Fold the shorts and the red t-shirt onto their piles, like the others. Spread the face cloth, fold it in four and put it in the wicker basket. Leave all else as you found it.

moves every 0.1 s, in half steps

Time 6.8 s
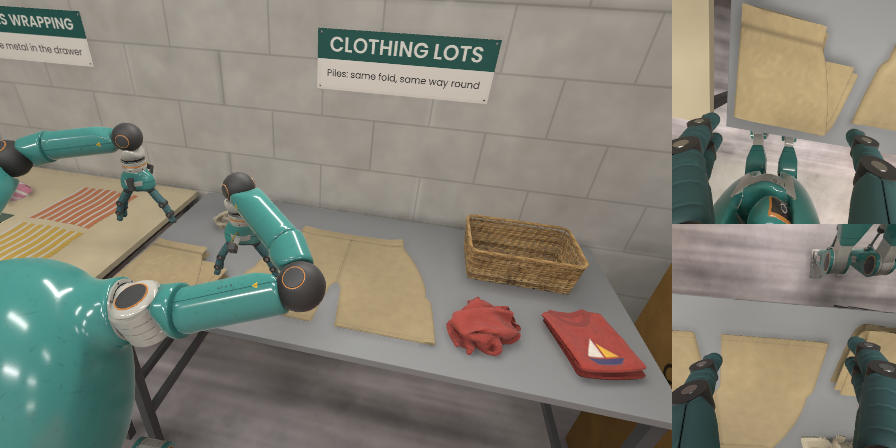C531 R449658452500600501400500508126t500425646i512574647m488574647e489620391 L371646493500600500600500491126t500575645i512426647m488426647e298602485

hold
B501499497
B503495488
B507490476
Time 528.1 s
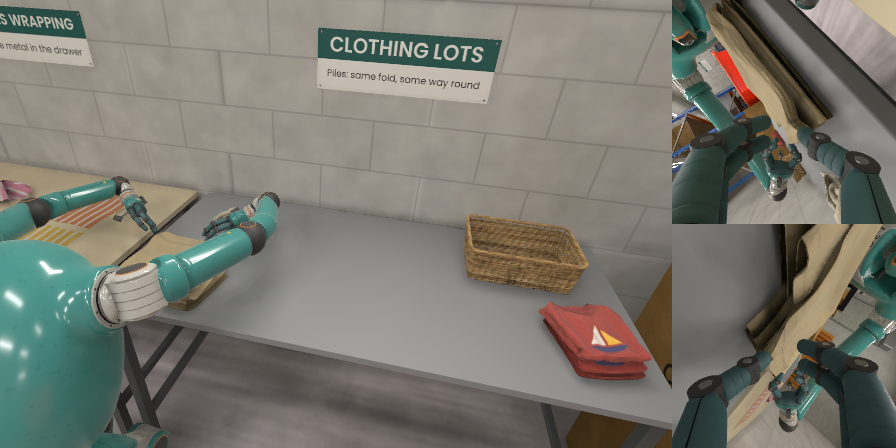C531 R402687531416544469485425435027t500478645i512521646m488522646e448651475 L346687543567535435515579559027t500522645i512479646m488479646e273659514

R522488501518496495500 L485488504515508500500
R519482502520488489500 L486484502522510499500
R519476502522486486500 L487476500525512498500
R517472501522486486500 L487470500527512499500
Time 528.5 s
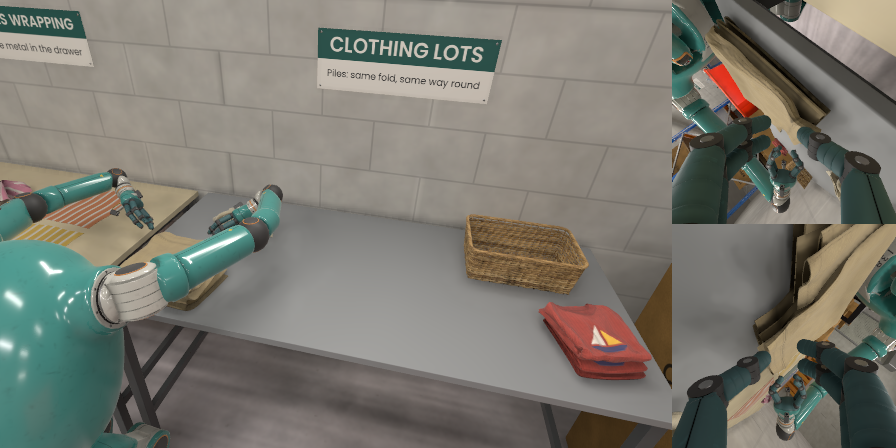C531 R407684532421554471485437424027t500478645i512521646m488522646e450646474 L342684544563545436520570569027t500522645i512479646m488479646e271655515

R517466501522484486500 L487466499527512499500
R515460500522484486500 L489460499527512499500
R511456501524486487500 L490456498527512499500
R509454500524486487500 L493454497527510499500
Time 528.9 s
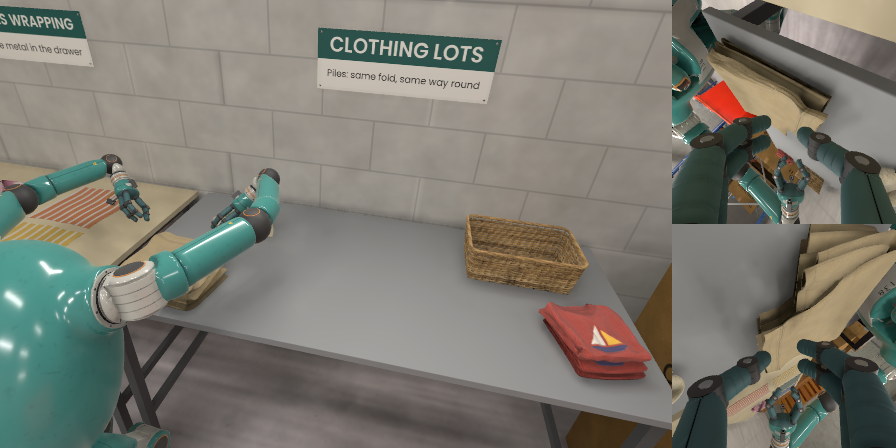C531 R410676532431567473488452413027t500478645i512521646m488522646e452638473 L340676543558557442528554580027t500522645i512479646m488479646e266648514

R506456501519488487500 L495456498522510499500
R502462501516490490500 L497460497518510499500e494466499
R502470501512492492500e502470496 L497470497513506500500
R501478498509494495500 L499480497511504501500
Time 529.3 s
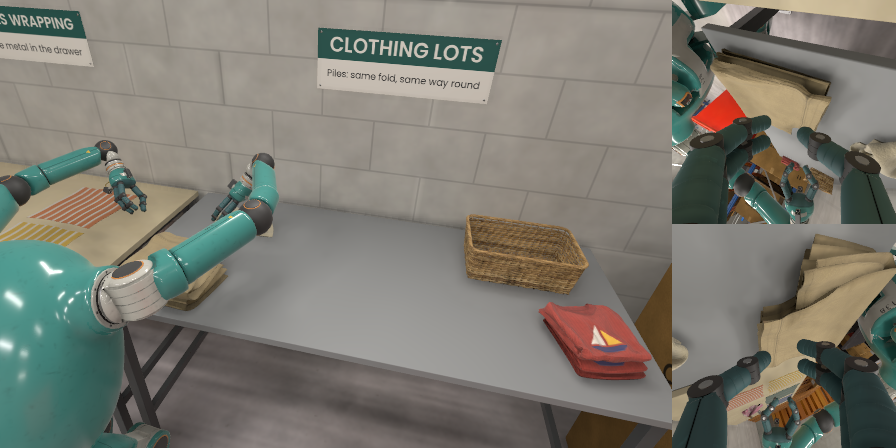C531 R411667532439576477492465407027t500478645i512521646m488522646e453631471 L339667543554565447533541585027t500522645i512479646m488479646e263641514

R501488498503496497500 L498490499
hold
hold
hold
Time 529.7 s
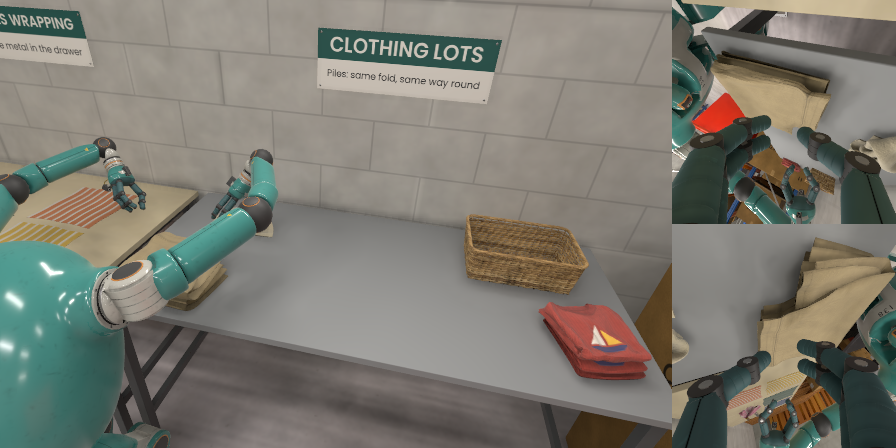C531 R411666532440577477493467406027t500478645i512521646m488522646e453629471 L338666543554566448534540585027t500522645i512479646m488479646e263640514

hold
R501500503503496497500t500491500i500508500m500508500 L499496497501500498500t500509500i500491500m500491500
R504500506510488493500 L498492495502498496500t500517500i500483500m500483500
R508498510516482490500 L497488492503496497500t500519500i500481500m500482500
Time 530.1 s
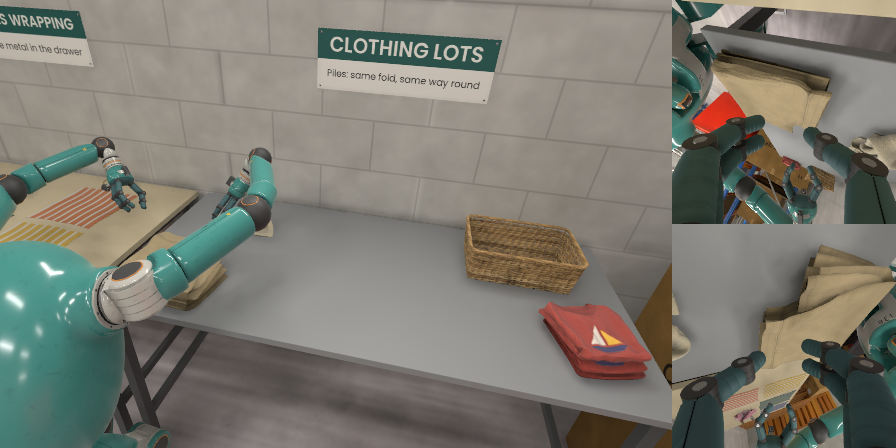C531 R412666533444580478498471404040t500471645i512527647m488528646e452629472 L338665542555566449533538586047t500533646i512469647m488469646e262640513

R510500511517478486500t500497500 L494486489504496495500t500513500m500487500
R511500514520476485500 L494484489505498494500i500493500
R511500514520474485500i500501500 L494486489505498494500
R514500513520474485500 L497486488504496495500
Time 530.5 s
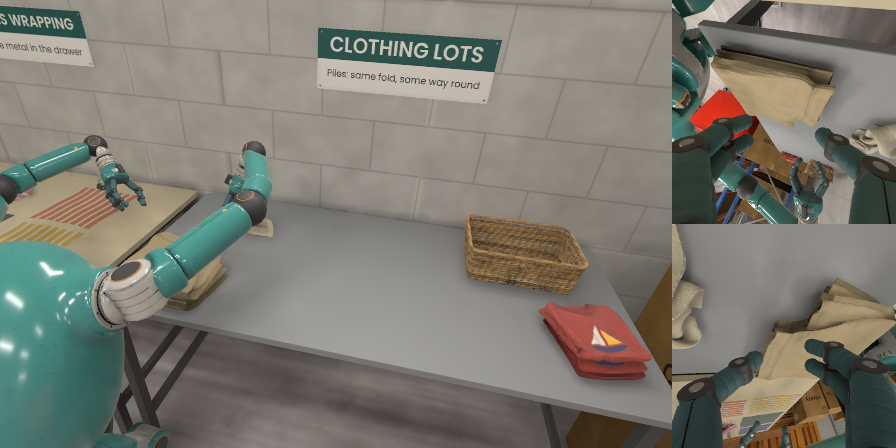C531 R415666536457588481513485402043t500469645i512529647m488530646e449626473 L337662539559566453533533588065t500542646i512459647m488460646e256640511

R514500513520476485500 L495486487504496495500
R515500516520476485500 L497486488505496494500
R515502516520476485500 L497488488505496494500
R515502516519474487500 L497488488504496495500
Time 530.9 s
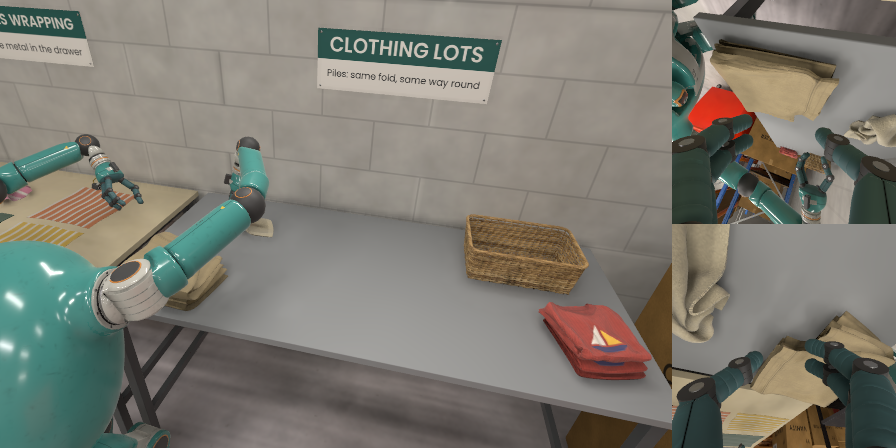C531 R418667539471595488531498405043t500469645i512530647m488530646e448624473 L336659537563565458531529591065t500542646i512459647m488460646e251639509

R518502515519474487500 L497490488504496495500
R517504516520476485500 L498492486504496495500
R518504515520476485500 L496492485505498494500
R518502515520476485500 L498492486505498494500
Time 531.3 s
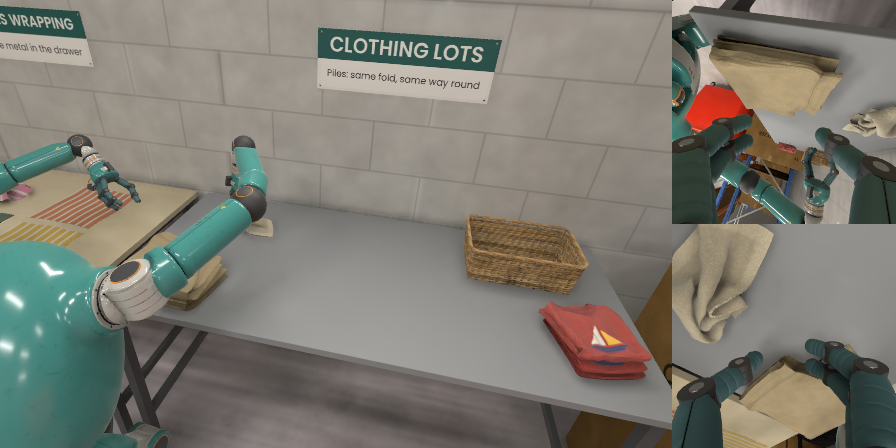C531 R423667543483598498548507413043t500469645i512530647m488530646e449623472 L336657534567564462530524592065t500542646i512459647m488459646e245638506

R519502517520476485500 L498494486504496495500
R519504517520476485500 L498496486504496495500
R519504515519474487500 L498498486505496494500
R521506516517472488500 L499498484503496493500
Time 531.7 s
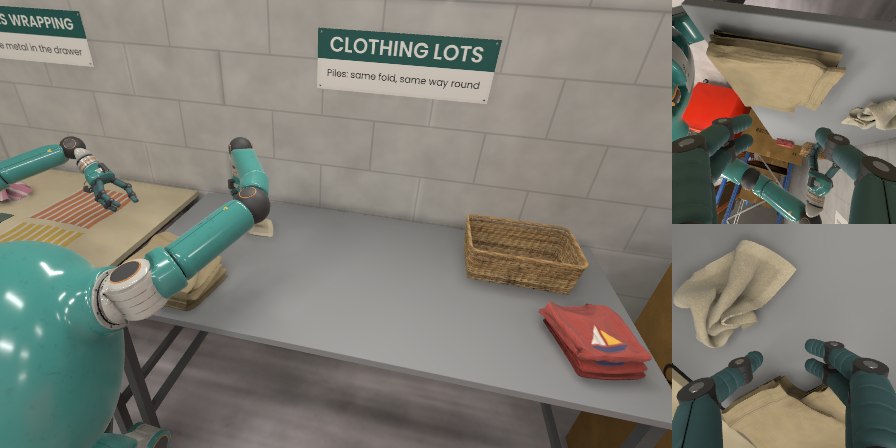C531 R427668547493599511565513426043t500469645i512530647m488530646e452622470 L336656530571562466528519594065t500542646i512459647m488459646e241638503

R520508518511470490500 L499500484504498491500
R522510519509468491500 L499502484506498492500
R521512521509468491500 L499502484504498491500
R524516520508468493500 L501500483504498491500
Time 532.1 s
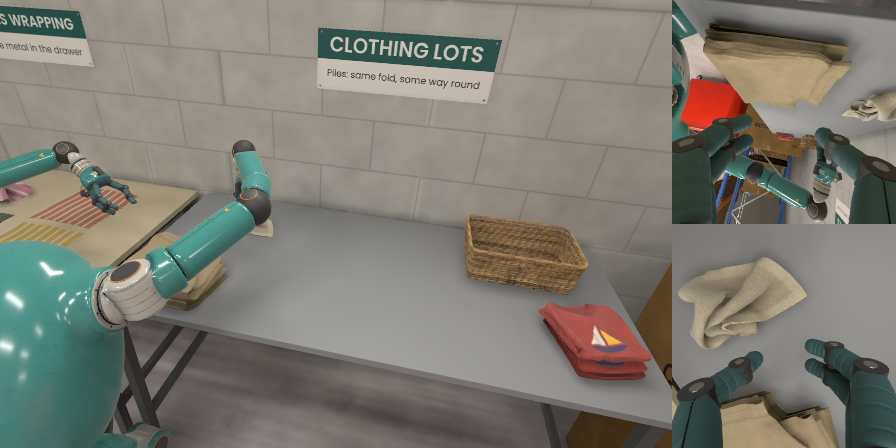C531 R432671551497599517582512444043t500469645i512530647m488530646e452623470 L336656527575558470527514595065t500542646i512459647m488459646e236638499

R526518521508468493500 L501500483506496492500
R526520521509468491500 L501500483506496492500
R526524521507466490500 L501500483504498491500
R528526521506466492500 L502502481505498489500
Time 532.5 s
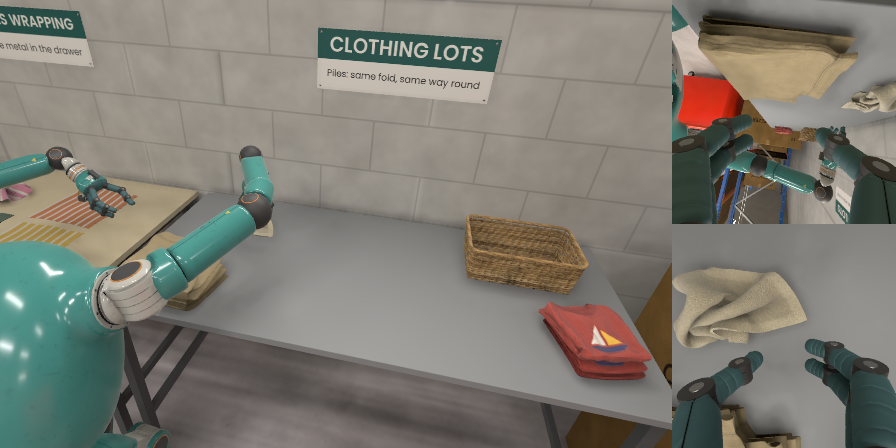C531 R438675556498598521594509468043t500469645i512530647m488530646e453626470 L336656523580554474526508596065t500542646i512459647m488459646e231638495

R529526524508468493500 L502500481505498489500e481494480
R529528522509468491500 L505500480504498491500e482490481
R529528522509468491500e500510500 L504500482504496491500e484494482
R526526521506470492500 L503502484506496492500
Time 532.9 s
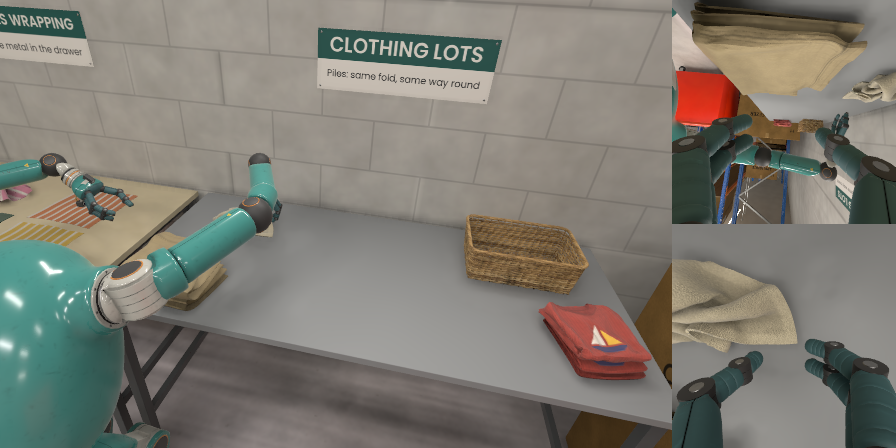C531 R444681561499596527600504492043t500469645i512530647m488530646e453630471 L337656519584549478524503597065t500542646i512459647m488459646e227637491

R520522518505476494500 L502502486505498494500
R517522512504482495500 L503504488502500496500
R513510510503486497500 L503498493502500496500
hold
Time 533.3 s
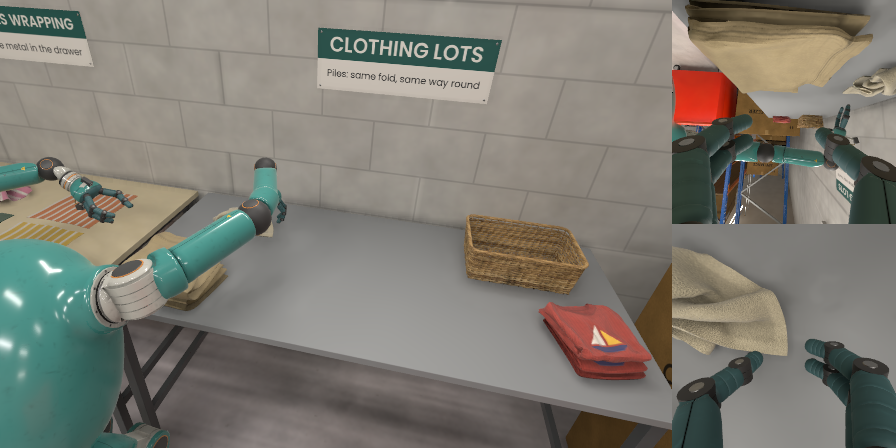C531 R448685564498596529600500505043t500469645i512530647m488530646e452632472 L338656517586547480523500597065t500542646i512459647m488459646e225637488

L498500499
hold
R502500501
hold
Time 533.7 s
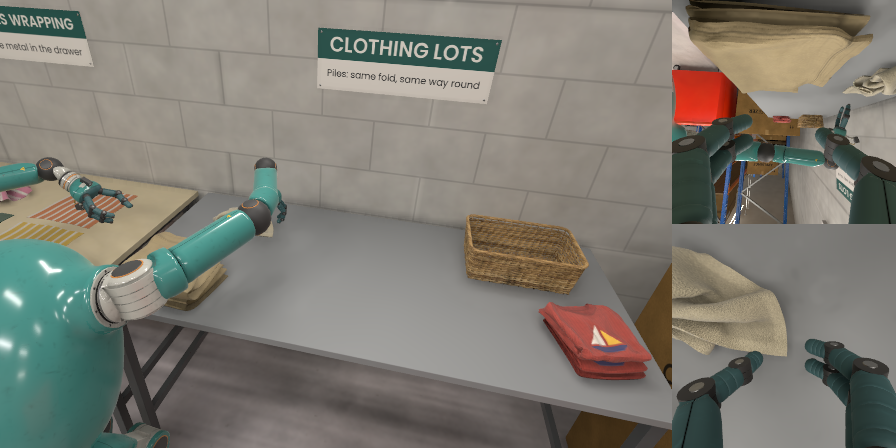C531 R448685564498596529600500505043t500469645i512530647m488530646e452632472 L337656517586547480523500597065t500542646i512459647m488459646e225637488

R500500500
hold
R498508504
R494516508
R490528513
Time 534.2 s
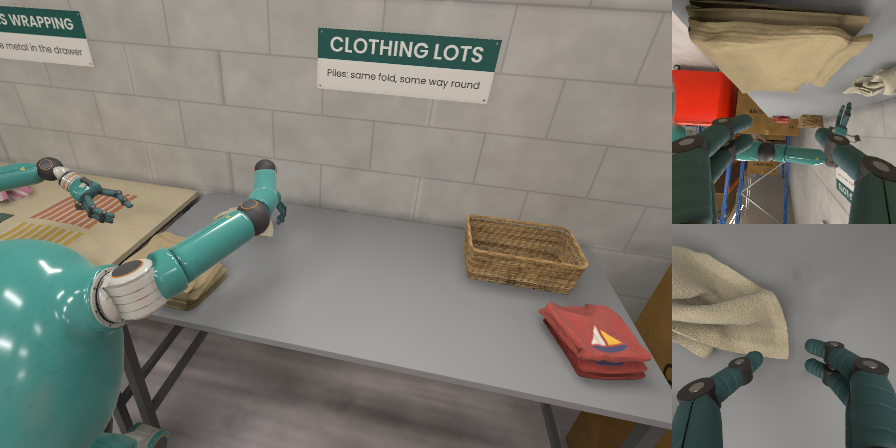C531 R447687565498596529600500505043t500469645i512530647m488530646e451633473 L337656517586547480523500597065t500542646i512459647m488459646e225637488

R488536517
R491540516
R492540512
R495536506
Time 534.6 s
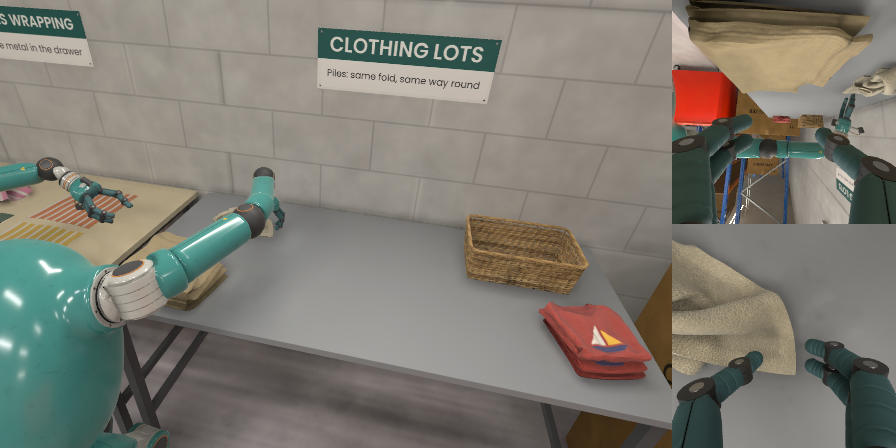C531 R445696568498596529600501505043t500469645i512530647m488530646e447638476 L337656517586547480523500597065t500542646i512459647m488459646e225637488

R496530505
R498522504
R499516502
R500508500
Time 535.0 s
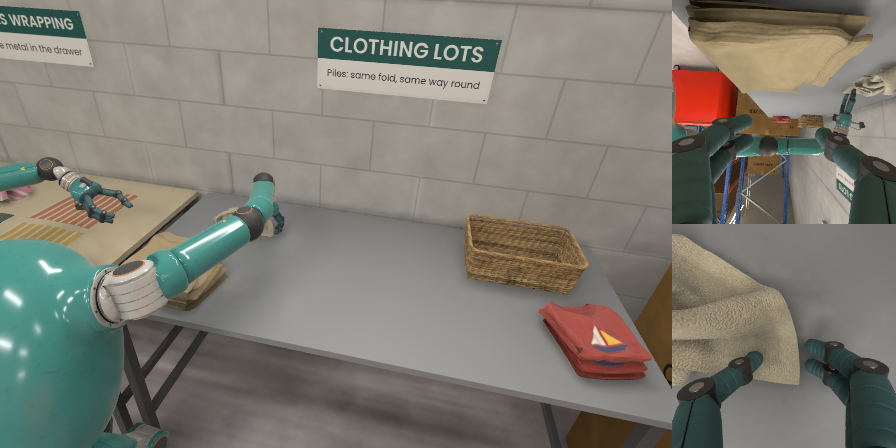C531 R445700569498596529600500505043t500469645i512530647m488530646e446641477 L337656517586547480523500597065t500542646i512459647m488459646e225637488

R500504500
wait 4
R500504500m500501501
R499506502
hold
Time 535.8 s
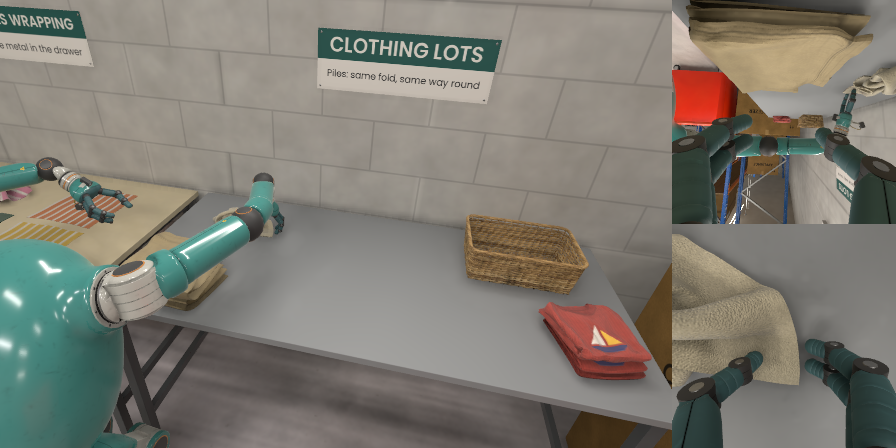C531 R445700569499596529600500504043t500469645i512530647m488530646e446641477 L337656517586547480523500597065t500542646i512459647m488459646e225637488

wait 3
R500504500
hold
Rm500501501
R500506500
hold
Rm500501502
hold
Rt500505500i500495500m500495500
Rm500494500
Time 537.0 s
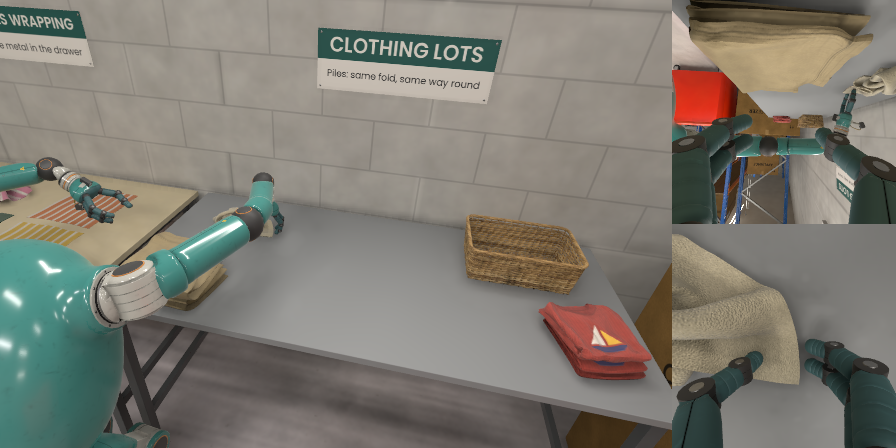C531 R445700569499596529600500504042t500470645i512529647m488529647e446641477 L337656517586547480523500597065t500542646i512459647m488459646e225637488

Rt500505500
Rt500505500i500495500m500494500
R497506501t500505500i500495500m500494500
Rt500505500i500495500
